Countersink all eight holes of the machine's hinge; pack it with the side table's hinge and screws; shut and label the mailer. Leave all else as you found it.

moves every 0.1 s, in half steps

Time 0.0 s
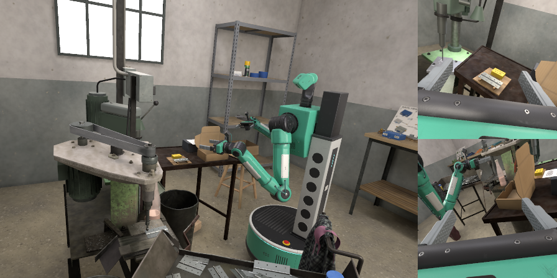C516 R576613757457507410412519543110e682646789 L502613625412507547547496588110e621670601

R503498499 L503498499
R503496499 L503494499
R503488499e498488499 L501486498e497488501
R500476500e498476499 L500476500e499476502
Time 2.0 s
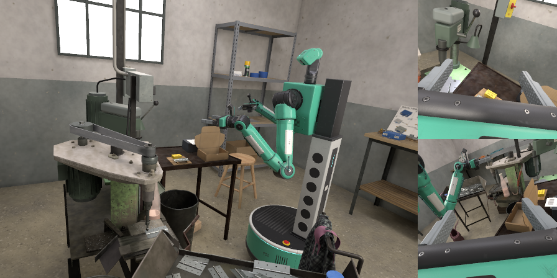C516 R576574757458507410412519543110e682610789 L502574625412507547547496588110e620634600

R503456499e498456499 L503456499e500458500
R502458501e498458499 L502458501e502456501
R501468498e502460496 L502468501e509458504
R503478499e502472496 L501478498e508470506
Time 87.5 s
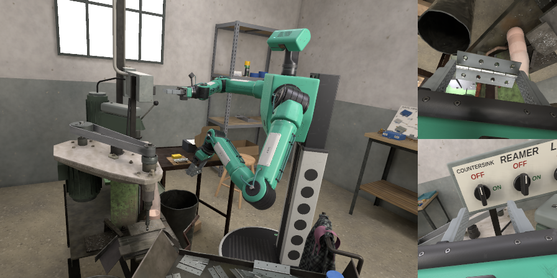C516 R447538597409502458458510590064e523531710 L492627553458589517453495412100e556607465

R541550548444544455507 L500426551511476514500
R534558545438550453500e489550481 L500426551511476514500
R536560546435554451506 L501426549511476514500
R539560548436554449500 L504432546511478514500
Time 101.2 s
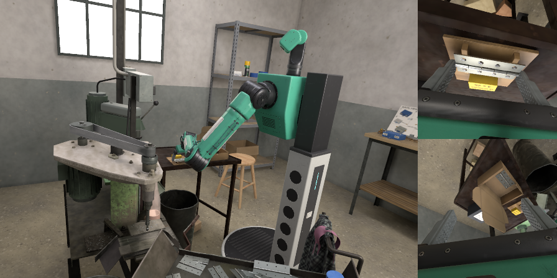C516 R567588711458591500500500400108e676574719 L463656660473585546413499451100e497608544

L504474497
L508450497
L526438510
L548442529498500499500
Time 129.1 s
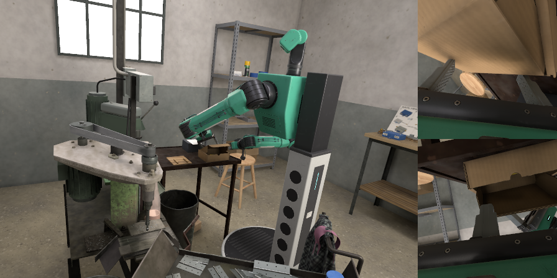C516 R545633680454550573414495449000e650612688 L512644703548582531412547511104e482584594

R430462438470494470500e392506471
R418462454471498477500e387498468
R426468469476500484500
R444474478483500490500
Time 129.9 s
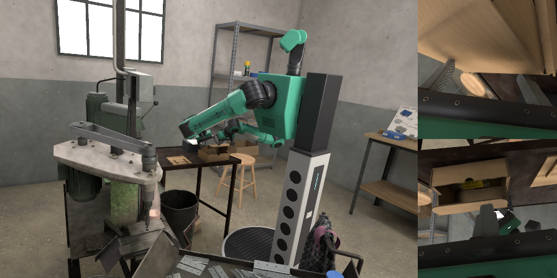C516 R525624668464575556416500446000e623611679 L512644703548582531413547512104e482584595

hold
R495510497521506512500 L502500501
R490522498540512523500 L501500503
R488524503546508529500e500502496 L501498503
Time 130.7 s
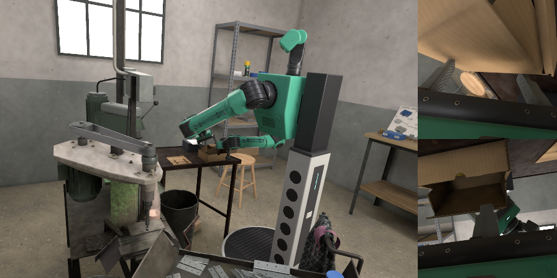C516 R522630670456541579413500451000e623612679 L512644704548582531413547512104e482584595

R499520506
R498522508
R497524512497500496500
R495522515492500494500
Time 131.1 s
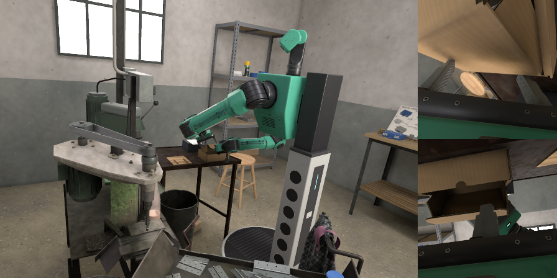C516 R521635672456542579413500451000e624612678 L512643704549582531413547512104e482584595

R494520517486500493500
R492518521480500491500
R491516523477502487500e492492512
R492512521474502485500
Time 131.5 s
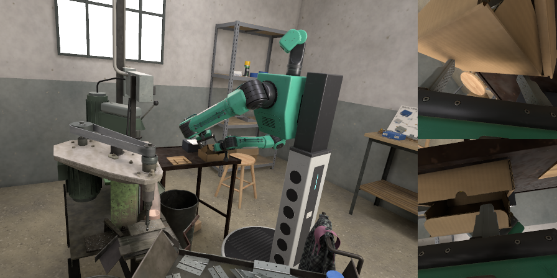C516 R519639674458552574413499451000e624612679 L512643704549582531413547512104e482584595

R493506519469500481500
R493502519467500482500
R493500519467502482500
R497504512468500483500 L502504496
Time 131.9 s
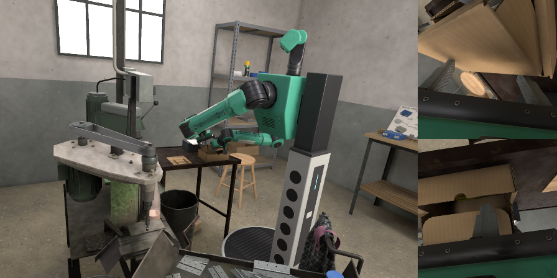C516 R518640678467574559413500452000e622610680 L512643704549582531413547512104e482584595

R499508502472500484500e487492505 L502510496
R504508497477500487500 L504514497
R504506495482500491500 L504516497
R505504494489500495500 L504516497
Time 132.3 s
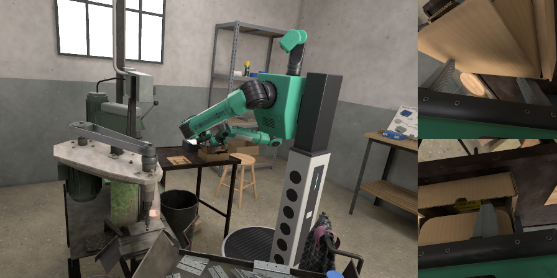C516 R518642678475586545413500451000e620610680 L512645704549582531413547512104e483585595

R505500494 L504516497
R505498494 L504518497
R504498495 L504522497
R504498497 L504520497503498504500
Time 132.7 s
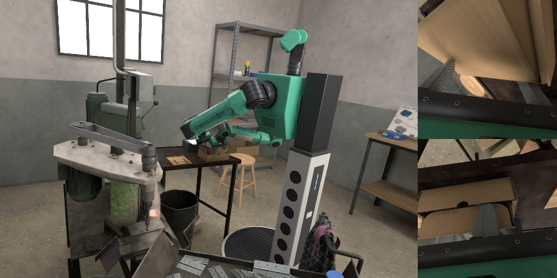C516 R519643677476587544413500451000e620610679 L512647704549582531413547513104e484586596

R502498496 L502516496505498504500
R501498498 L502512496
hold
L502510496499498502500
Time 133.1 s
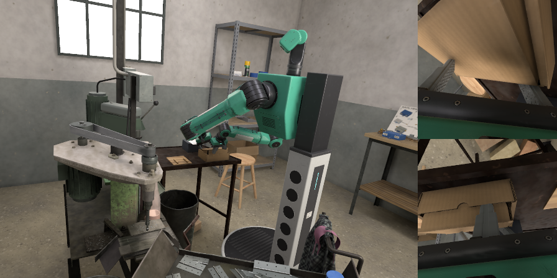C516 R519643676476587543413500451000e620610679 L512648704548581533412546514104e484586595

hold
hold
R501498503 L501510498506498507500
R502498501 L501512498511498510500
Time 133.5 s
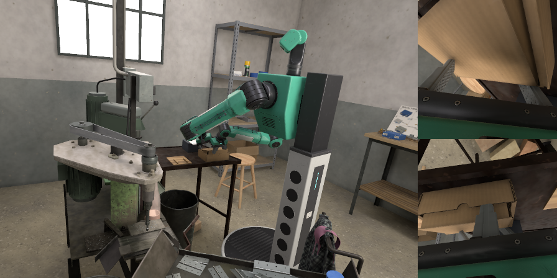C516 R519643676476587543413500451000e620610679 L511649704545581536411543516104e483587594

R504496495 L501512498515498511500
R507490490 L501510498516498512500
R512484479 L500510500518498513500
R515478474 L500508500516498512500
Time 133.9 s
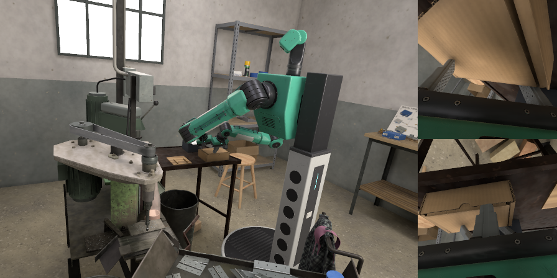C516 R520641674476587544413500451000e621611679 L511650704540580545408535520104e483588589

R515478474 L500510500512498508500
R511482481 L501514498
R507490490 L501516498
R504496497 L501518498
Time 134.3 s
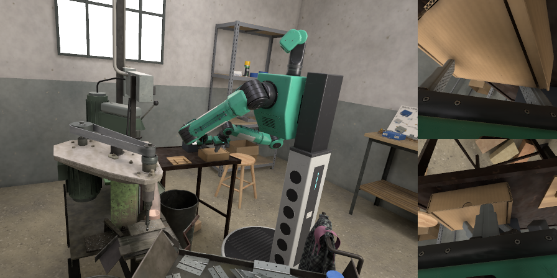C516 R522638670475587544413500451000e621611677 L511650705538578549407531522104e483590587

hold
L501518498
hold
L501518498
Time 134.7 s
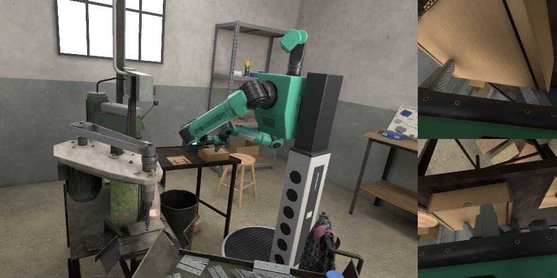C516 R522638670476587544413500451000e621611677 L511651705539578549408532522105e483590587

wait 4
R502498501
hold
hold
hold
L500484496e488484501
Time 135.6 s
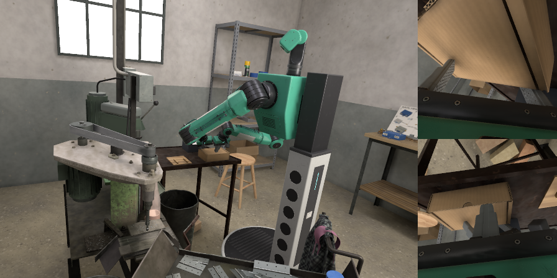C516 R522638670476587544413500451000e621611677 L511651704539578549408533522104e483590587

L495452491500498509475
R502498501 L470430470507500512500
R503496499502498501500 L445436438515502516460
R504492497508492497500 L422450412520504518467
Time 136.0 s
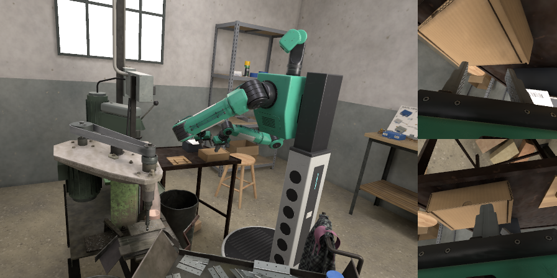C516 R522638670475587544413500451000e621611678 L505640698533579552406525523062e475584578

R504490495515484492510 L415464404522504519460
R504484495521474488508e486480529 L410470402522504519470e464464376
R504480497527466484507 L414472406522504519474e472458382
R501476503533458482500 L430476420518504518500
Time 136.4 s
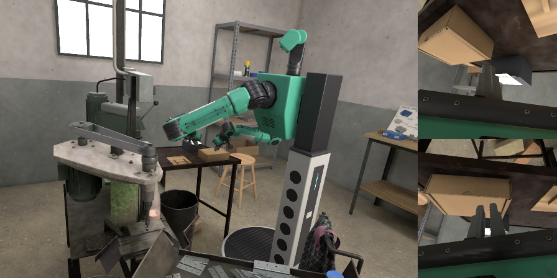C516 R523634669473580553426518435011e619607683 L485632675523573564404505529000e468577552

R496478509534454479506 L451482441514504513500
R481486531537456473500 L473490467
R463494551536458471505 L491496491
R449500569535460468500e458440542 L500500500500500500500
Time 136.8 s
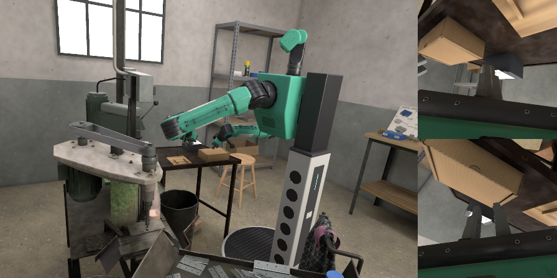C516 R517632676469570564456549425020e613599691 L480631670521571567405500530000e466573542

R444502575535460468505e457440539
R442502576534462470500e459442531
R442504574534462470505e462446524
R442502574534462470500e463448518
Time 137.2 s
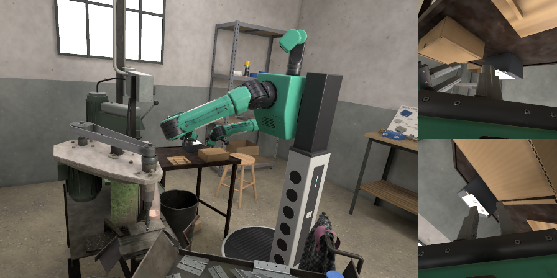C516 R504634692465560572491574434030e604586698 L480631669521571567405500530000e466573542

R443504573533462469503e464452514
R449502564528468474500
R458502555524472478500
R468500540519478483500
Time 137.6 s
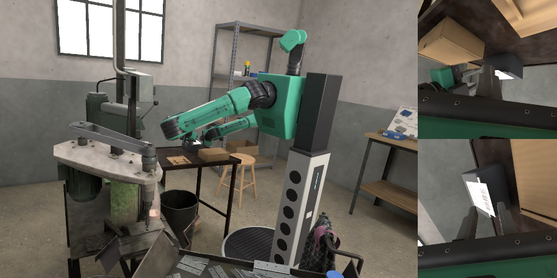C516 R493635705459552575519585452033e598578700 L480631670521571567405500530000e466573542

R478500527512484488500
R490498513507492494500
hold
hold
hold
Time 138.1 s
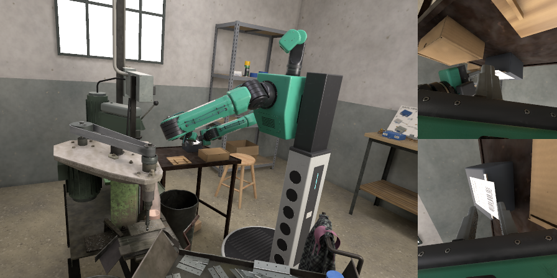C516 R491635708457550575525587457033e596576700 L480631670521571567405500530000e466573542

hold
hold
L504498500
R505498498
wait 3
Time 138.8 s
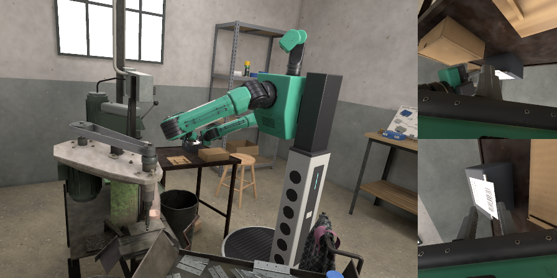C516 R491635708457550575525587457033e597576700 L480631670521571567405500530000e467573542

R499512502500498500500
R497524505
R494526513500498500500
R491520520
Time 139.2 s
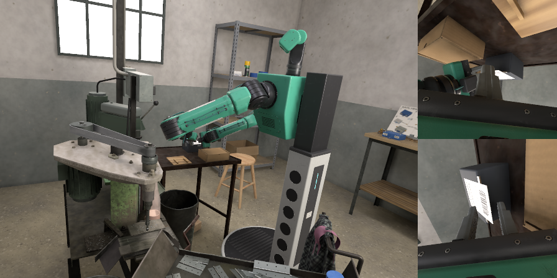C516 R490639709456550575526587457033e596578698 L480631670521571567405500530000e467573542

R491512518
R495504511500500500495
R500494504e493492501
R502486501499500502484
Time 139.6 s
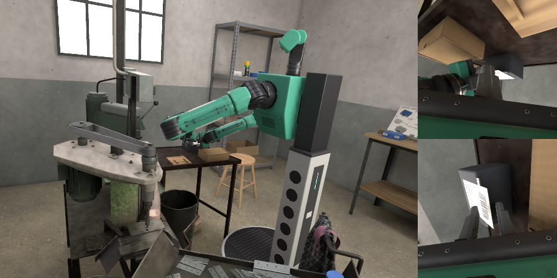C516 R488640712456550575526587457018e595578698 L480631670521571567405500530000e467573542

R501482503
R500480504
R500484504
R501490503
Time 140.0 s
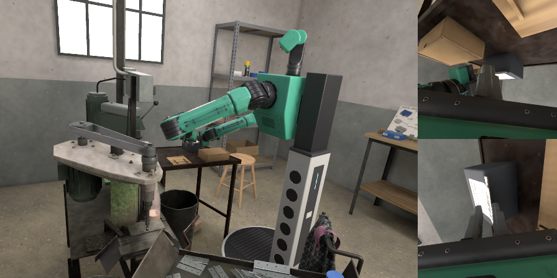C516 R488637713456550574525587457016e595576699 L480631670521571567405500530000e466573542

hold
R502498501500500500484
hold
hold
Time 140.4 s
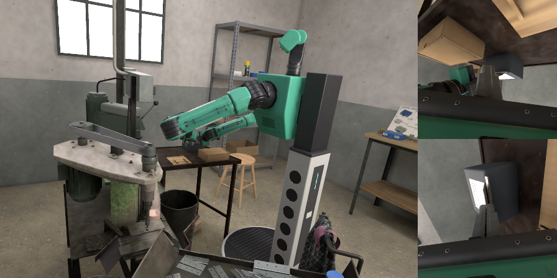C516 R488637713456550574525587457000e595576699 L480631670521571567405500530000e466573542

hold
hold
hold
R504478495
R507460490
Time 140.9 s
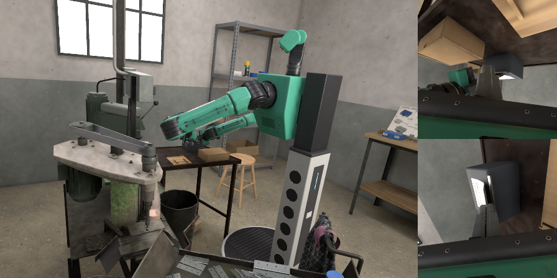C516 R488636713456550574525587457000e595575700 L480631670521571567405500530000e466573542

R509452486
R510452487
R512448484e503476517
R517444479501496498500
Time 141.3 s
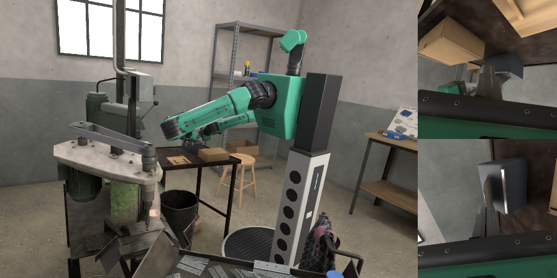C516 R490624709455550574525587457000e597571704 L480631670521571567405500530000e466573542

R523456480500482500500
R529474485500466500500
R537490491500452500500
R540498490500442500500e587466564
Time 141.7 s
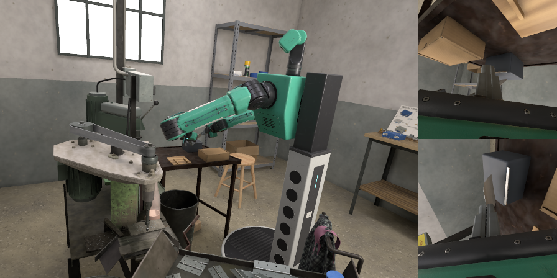C516 R496620706437550560536587466000e607566713 L480631670521571567405500530000e466573542

R543502489500438500500e593460560
R545502488498436499500e590458552
R548502487498436499500e591458546
R549502486497436501500e584458538
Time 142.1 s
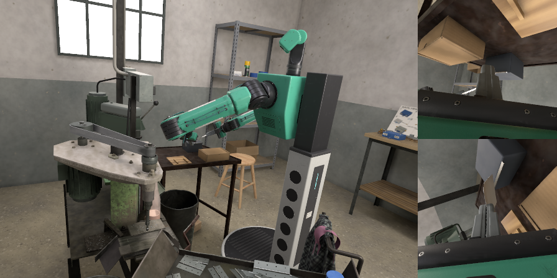C516 R505620703418550526548587485000e627558725 L480631670521571567405500530000e467573542

R549500486497434501500
R552500485498434499500
R553500486500436500500
R553500487500440500500
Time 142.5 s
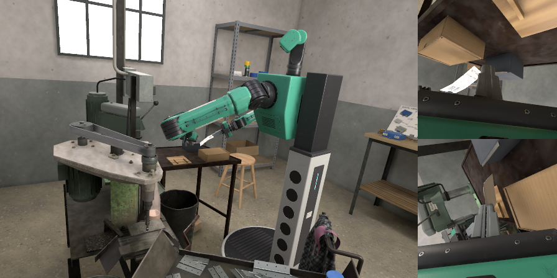C516 R516620700414550487549587508000e641549730 L480631670521571567405500530000e466573542

R547502489498446499500
R540500490498454499500
R530500492498466499500
R522498495500476500500
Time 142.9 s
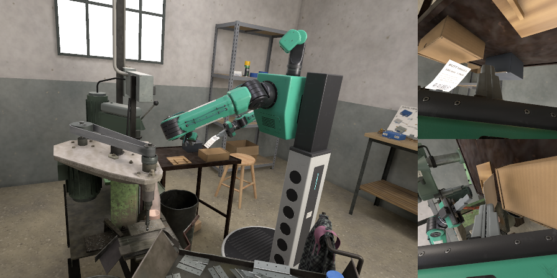C516 R523621698421550464546587521000e644543732 L480631670521571567405500530000e466573542

R512500497
R505500498500496500500
hold
hold
hold
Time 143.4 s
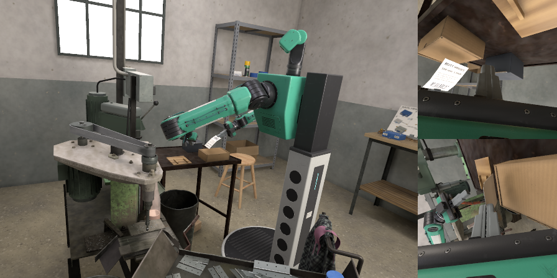C516 R524621698423550460544587523000e644543732 L480631670521571567405500530000e467573542

hold
R500498500
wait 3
R501520498 L525500517
R503542499 L550502535500502500500
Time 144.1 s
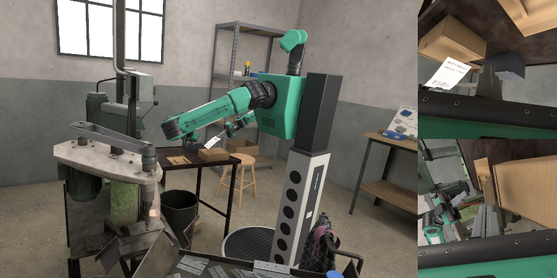C516 R524622698423550460544587523000e644544732 L482631671521571567405500530000e467574543

R512554503 L568504548500504500500
R520552509 L574504553
R524550509 L578504555502504501500
R524548509 L576506554
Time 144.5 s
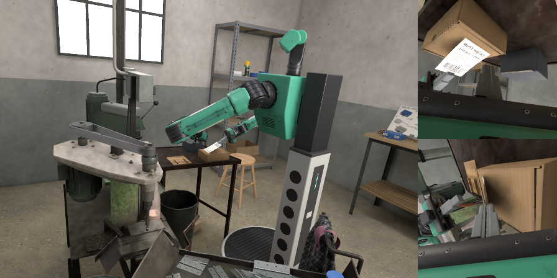C516 R527634700423550460544587523000e646553730 L496632682523571567406499533000e470581555

R519544507 L571518547500502500500
R511538505 L563532541500502500500
R504522500 L548542529e524528542
L532542517
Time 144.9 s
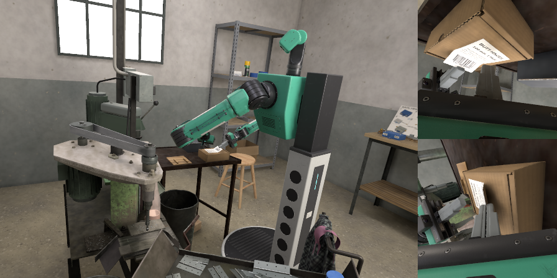C516 R529642701423550460544587523000e648560728 L510640692524571567406499534000e475588565

L515534505
L507526499
L503520499
L500518500
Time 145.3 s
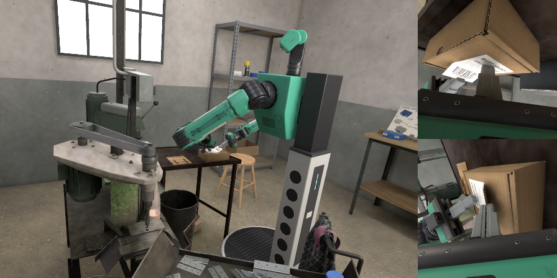C516 R529642701423550460544587523000e648560728 L511645692524570567406499534000e478591567

hold
hold
R501494498498498499513
R503490499
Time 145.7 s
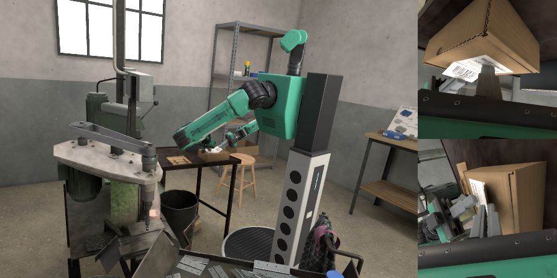C516 R529641701423550460544586524013e647560728 L511646692524570567406499534000e478591567

R506488501
R515488505
R523484511 L499510497
R528478516
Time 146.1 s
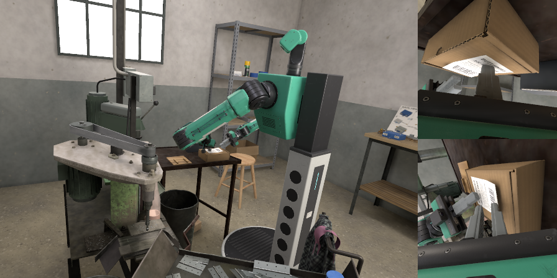C516 R532639702424550459544587523013e650558729 L511646692524570567406499534000e478591567

R533472518
R538468518500502500510 L499508497
R538472514495508496500 L503500499
R536478504492514489521 L509490504
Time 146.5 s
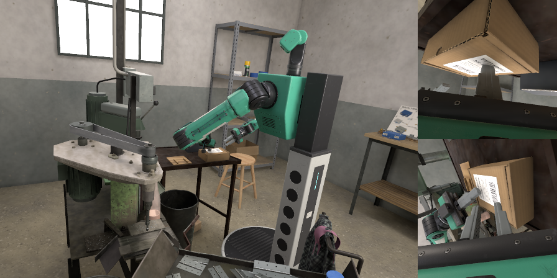C516 R540633706423551461547586520033e658552730 L512646692524570567406499534000e478591567

R536478499489520486500 L533490515
R541476497488524483514 L548494525
R544476496488524483500 L542506520
R546474497486524482513 L520514509
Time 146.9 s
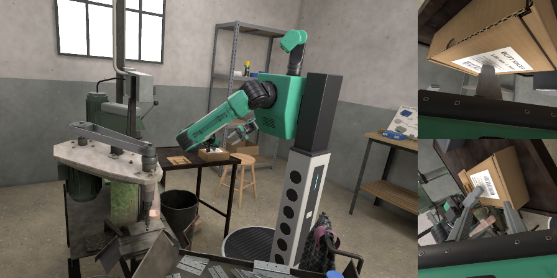C516 R547629706424556469558581506051e663541732 L519645697524570567406499534000e481594572

R543476498486524482500 L504512500
R538478498488522483507
R529484499491518487500 L505500498
R522488500494512490500 L512490503
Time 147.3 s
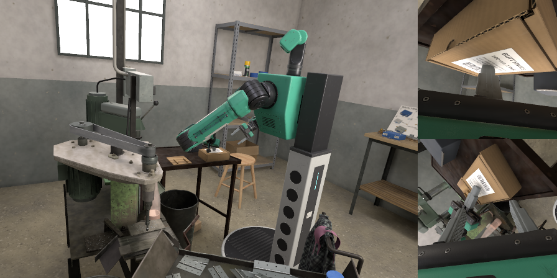C516 R556625705426563476567573488071e666530732 L519646697524570567406499534000e482594572

R514492498496506494500 L534490516
L550492526
L542508520
L518514509
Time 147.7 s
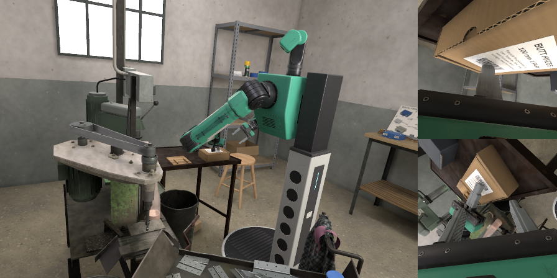C516 R557624706427564476568572486071e666527732 L527646702524571567406499534000e486597577

L504512500
hold
hold
hold
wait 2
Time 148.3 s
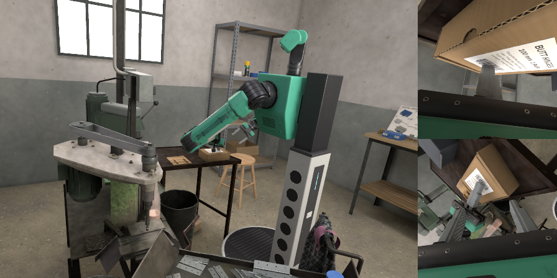C516 R557624705427564476568572486071e666527732 L528646702524570567406499534000e487598577

R497498496
hold
hold
hold
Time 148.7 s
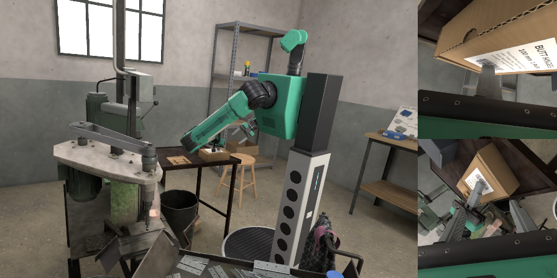C516 R557624705427564476568572486071e666527732 L528646702524570568406499534000e487598577

L500484496
L497458492497500501513
L480438477500498500500
L462442455500496500527
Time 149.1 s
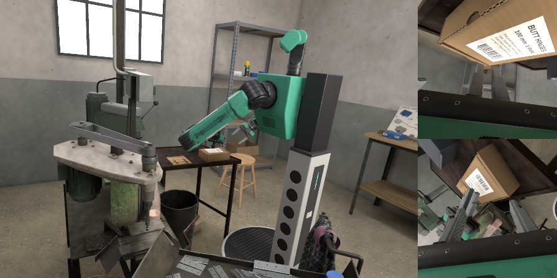C516 R557624705427564476568572486071e666527732 L525637699523571567406499533023e484596576

L445456438500496500500
L438466431500496500518
L433470426500494500500e458456425
L432470428500494500515e461452424
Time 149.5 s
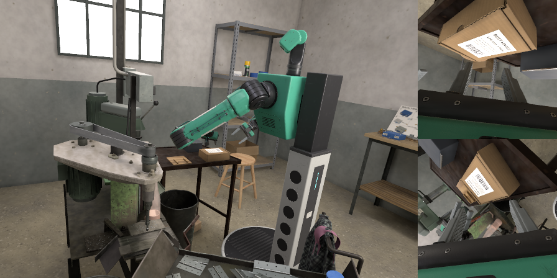C516 R557624705427564476568572486071e666527732 L514631686520571568405499530049e475588561

L437470432500494500500
L443474438500496500507
L455480450500496500500
L468486465
